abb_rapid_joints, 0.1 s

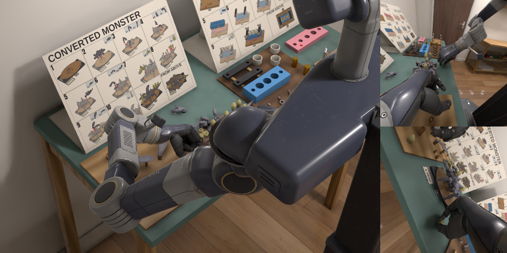R joints 82 47 -143 118 -16 -66 47, 348 -178 15, 15 -34 -93, 91 41 0, 2, tips 15 34 124, 16 58 126, 6 44 72, -10 40 63, -21 39 58. L joints 39 55 -92 68 115 -79 -40, 367 53 79, -69 -17 -70, -23 97 0, 13, tips 15 -27 125, 15 -67 126, 7 -44 74, -10 -40 66, -21 -39 60. Torso joints 648. Base. Camera -402 787 1345, 50 -46 -73, -66 -75 1
T_ROB_R: MoveAbsJ [82.5,47.0,-143.5,117.8,-16.5,-66.2,47.3], vmax, fine, tool0;
T_ROB_R: g_MoveTo 2.0;
T_ROB_R: Set_thumb [15.3,33.8,124.5];
T_ROB_R: Set_index [15.8,57.8,125.6];
T_ROB_R: Set_middle [6.4,43.9,71.6];
T_ROB_R: Set_ring [-9.9,40.5,63.5];
T_ROB_R: Set_little [-21.5,38.9,57.7];
T_ROB_L: MoveAbsJ [38.6,54.9,-92.2,68.1,114.9,-78.7,-40.3], vmax, fine, tool0;
T_ROB_L: g_MoveTo 13.5;
T_ROB_L: Set_thumb [15.1,-26.7,124.7];
T_ROB_L: Set_index [15.0,-66.7,125.6];
T_ROB_L: Set_middle [6.6,-43.6,73.8];
T_ROB_L: Set_ring [-9.7,-40.1,66.1];
T_ROB_L: Set_little [-21.0,-39.1,59.7];
Set_torso [648.4];
Set_base [0.0,0.0,0.0];

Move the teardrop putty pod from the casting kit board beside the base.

T_ROB_R: MoveAbsJ [82.5,47.0,-143.5,117.7,-16.6,-66.0,47.4], vmax, fine, tool0;
T_ROB_R: g_MoveTo 4.3;
T_ROB_R: Set_thumb [15.3,31.8,124.5];
T_ROB_R: Set_index [15.8,59.8,125.6];
T_ROB_R: Set_middle [6.3,43.7,72.3];
T_ROB_R: Set_ring [-10.0,40.5,63.2];
T_ROB_R: Set_little [-21.3,38.9,57.7];
T_ROB_L: g_MoveTo 13.6;
T_ROB_L: Set_thumb [15.2,-26.6,124.8];
T_ROB_L: Set_index [14.8,-66.9,125.6];
T_ROB_L: Set_middle [6.6,-43.6,73.9];
T_ROB_L: Set_little [-21.6,-39.1,59.0];
